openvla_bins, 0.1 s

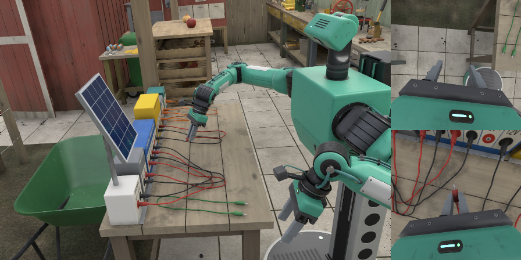R -22 32 1474, -32 91 26, -38 -38 84, 13. L 220 237 798, -35 82 46, 13 -44 89, 66. Base. Camera 1610, -8 -90 -44

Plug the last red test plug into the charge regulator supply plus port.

120 126 136 129 141 136 1 128 128 128 128 128 128 154 128 128 128
